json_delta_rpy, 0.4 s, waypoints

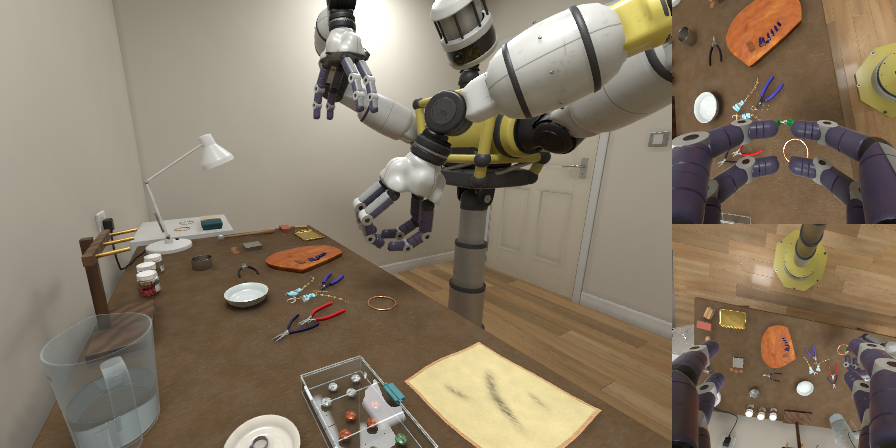R 572 0 508, 0 1 -100, -33 94 1, 202, tips 29 -117 235, 29 116 235, -29 116 235, -29 -116 235. L 602 353 145, 31 -33 -89, -94 1 -33, 16, tips 29 21 210, 29 -21 210, -29 -19 209, -29 20 209. Camera 935 1043 381, -29 -93 -24, -95 31 -2

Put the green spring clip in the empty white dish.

{"right": {"position": {"x": -0.4, "y": -0.3, "z": 0.6}, "rotation": {"roll": -0.3, "pitch": 0.1, "yaw": 0.0}, "thumb": {"thumb_x": 0.0, "thumb_y": 0.1, "thumb_z": 0.0}, "index": {"index_x": 0.0, "index_y": -0.1, "index_z": 0.0}, "middle": {"middle_x": 0.0, "middle_y": -0.1, "middle_z": 0.0}, "ring": {"ring_x": 0.0, "ring_y": 0.2, "ring_z": 0.1}}, "left": {"position": {"x": -9.5, "y": 31.4, "z": 37.2}, "rotation": {"roll": -10.1, "pitch": -3.6, "yaw": 0.4}, "grip": 0.07, "thumb": {"thumb_x": 0.0, "thumb_y": -1.3, "thumb_z": 0.0}, "index": {"index_x": 0.0, "index_y": 2.1, "index_z": -0.9}, "middle": {"middle_x": 0.0, "middle_y": -0.1, "middle_z": -0.1}, "ring": {"ring_x": 0.0, "ring_y": 0.3, "ring_z": -0.1}}}
